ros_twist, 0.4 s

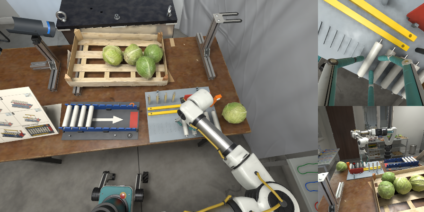R 499 -437 42, 0 0 -100, 15 -99 0, 47, tips 0 -29 200, 26 15 200, -26 15 200. Base. Camera 227 -263 868, 41 -2 -91, 3 -100 3

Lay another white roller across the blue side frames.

twist: {linear: {x: 0.000, y: 0.004, z: -0.027}, angular: {x: 0.00, y: 0.00, z: 0.00}}
gripper: {position: 0.047}
thumb: {thumb_x: 0.000, thumb_y: 0.000, thumb_z: 0.000}
index: {index_x: 0.000, index_y: 0.000, index_z: 0.000}
middle: {middle_x: 0.000, middle_y: 0.000, middle_z: 0.000}
cmd_vel: {linear: {x: 0.000, y: 0.000}, angular: {z: 0.000}}
